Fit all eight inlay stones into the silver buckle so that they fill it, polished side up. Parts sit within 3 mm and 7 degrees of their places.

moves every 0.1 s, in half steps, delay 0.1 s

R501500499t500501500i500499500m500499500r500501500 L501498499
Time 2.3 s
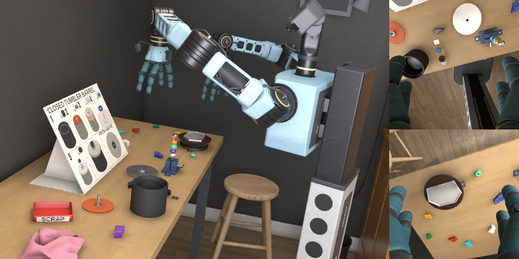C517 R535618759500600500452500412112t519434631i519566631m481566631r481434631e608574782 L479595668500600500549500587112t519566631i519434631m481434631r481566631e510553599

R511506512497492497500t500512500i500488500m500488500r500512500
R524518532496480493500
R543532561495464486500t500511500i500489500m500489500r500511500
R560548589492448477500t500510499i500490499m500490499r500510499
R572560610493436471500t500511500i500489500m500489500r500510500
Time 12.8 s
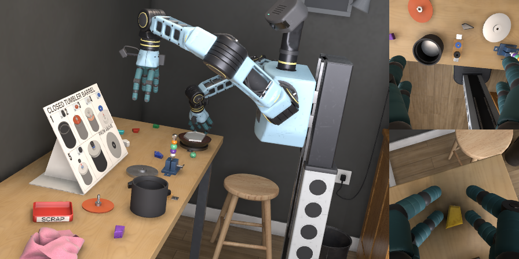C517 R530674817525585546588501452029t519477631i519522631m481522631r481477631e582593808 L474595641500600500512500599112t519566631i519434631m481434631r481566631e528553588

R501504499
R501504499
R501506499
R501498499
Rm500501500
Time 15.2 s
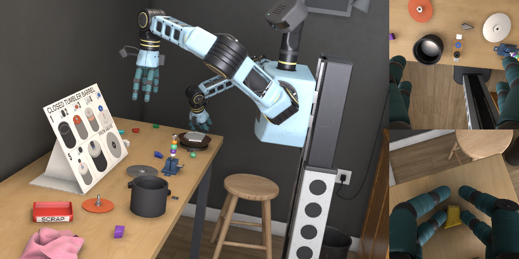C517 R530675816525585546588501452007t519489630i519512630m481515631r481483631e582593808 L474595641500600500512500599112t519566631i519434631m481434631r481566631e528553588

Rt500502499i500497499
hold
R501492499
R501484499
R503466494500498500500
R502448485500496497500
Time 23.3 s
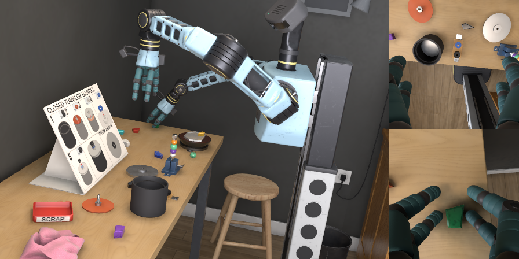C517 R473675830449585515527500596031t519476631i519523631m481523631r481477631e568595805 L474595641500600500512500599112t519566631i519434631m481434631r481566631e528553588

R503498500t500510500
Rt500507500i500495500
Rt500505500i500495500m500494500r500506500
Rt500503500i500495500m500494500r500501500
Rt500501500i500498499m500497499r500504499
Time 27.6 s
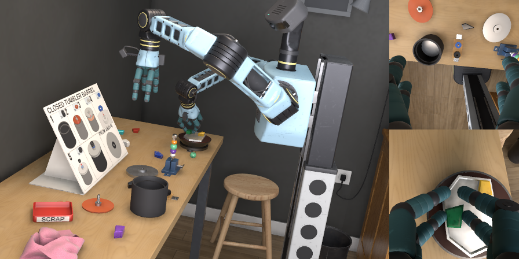C517 R516662782518585550594500466007t519488629i519512629m481517631r481482631e561591803 L474595641500600500512500599112t519566631i519434631m481434631r481566631e528553588

hold
R503504500
hold
hold
hold
hold
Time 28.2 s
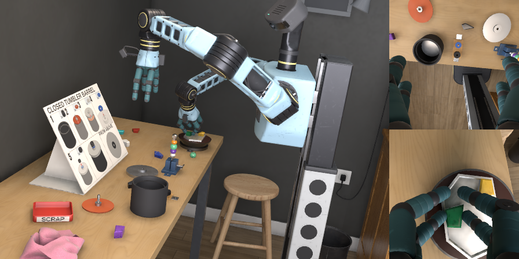C517 R516663782518585550594500466007t519488629i519512629m481517631r481482631e561592802 L474595641500600500512500599112t519566631i519434631m481434631r481566631e528553588

Rt500498500i500502500m500495498r500505498
Rt500493501i500506501m500500499r500500499
Rt500489502i500511502m500505500r500495500
Rt500490501i500511502m500506500r500494500
Rm500506500r500494500
Rt500497500m500503500r500497500
hold
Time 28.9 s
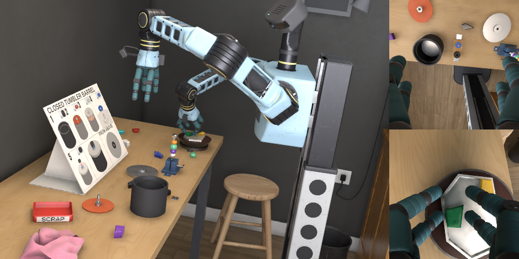C517 R516663782518585550594500466029t519477631i519522631m481523631r481477631e561592803 L474595641500600500512500599112t519566631i519434631m481434631r481566631e528553588

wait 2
R501494499
R501488499
R501482499
R500474497500498500500
R496458493500488500500
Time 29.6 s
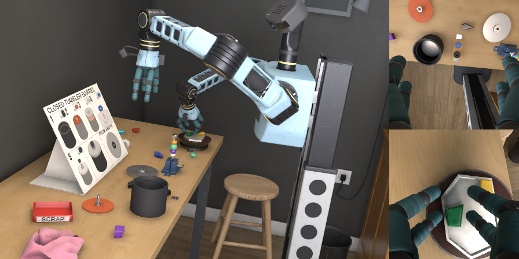C517 R516662782518585550594500466031t519476631i519524631m481524631r481476631e561592803 L474595641500600500512500599112t519566631i519434631m481434631r481566631e528553588

R487442482500474500500
R465432456500452500500
R445428428500430500500e458468479
R429436399501412499500
R420448381501404499500
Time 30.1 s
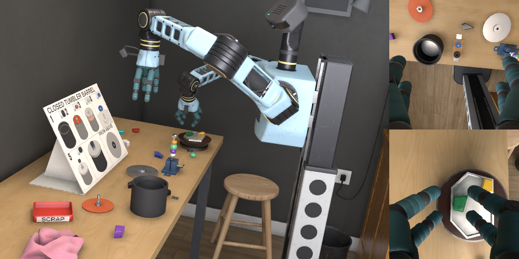C517 R511652777507585552599500487031t519476631i519524631m481524631r481476631e559588802 L474595641500600500512500599112t519566631i519434631m481434631r481566631e528553588

R419462368500400500500
R419472362500398500500
R422480357499396501500
R427486353499396501500e441486448
R431492351499398501500e447486448
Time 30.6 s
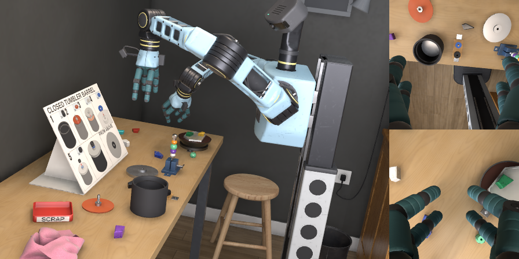C517 R494644752474585546586499552031t519476631i519524631m481524631r481476631e545583792 L474595641500600500512500599112t519566631i519434631m481434631r481566631e528553588

R435498347497398503500e451488447
R440502346497398503500
R444504345497396503500
R448508344497396503500
R451512344497396503500
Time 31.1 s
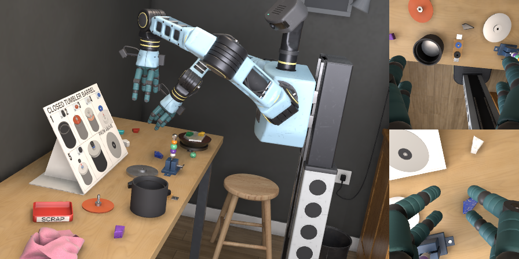C517 R480644722451585518533499594032t519476631i519524631m481524631r481476631e535581781 L474595641500600500512500599112t519566631i519434631m481434631r481566631e528553588

R458516343497396503500
R461518343497396503500
R467524343496396501500
R471528345496398501500
R476536350496402501500
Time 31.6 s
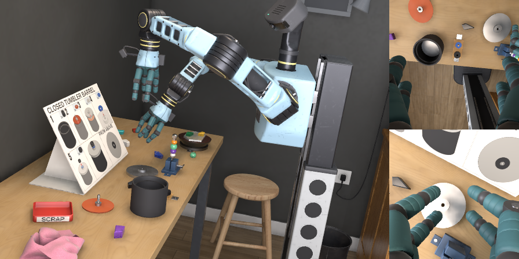C517 R472647690452586482464499593032t519476631i519524631m481524631r481476631e527585769 L474595641500600500512500599112t519566631i519434631m481434631r481566631e528553588

R482540356494406503500
R487548371494410503500
R492554385494418503500
R498558409496428501500
R500560432496440501500
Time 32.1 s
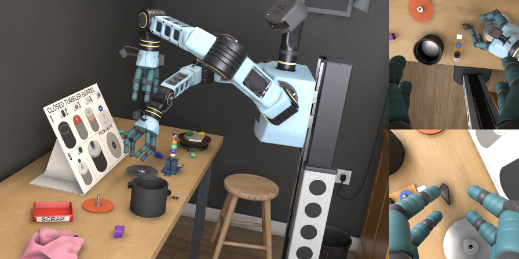C517 R468656661473586456415500553032t519476631i519524631m481524631r481476631e522594750 L474595640500600500512500599112t519566631i519434631m481434631r481566631e528553588

R503558456497454503500
R504552475497468503500
R503536489
hold
hold
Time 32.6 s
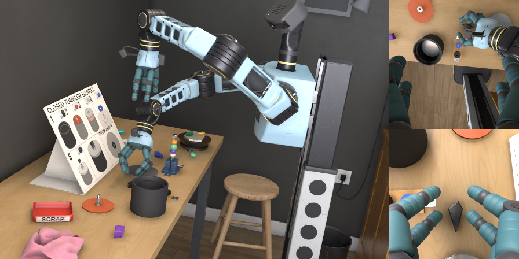C517 R469667651487585449403500524032t519476631i519524631m481524631r481476631e523604738 L474595641500600500512500599112t519566631i519434631m481434631r481566631e528553588

hold
R503500503500500500500
hold
hold
R500510506t500501500i500498500m500499500r500502500
R500520508t500504499i500493498m500493498r500507498
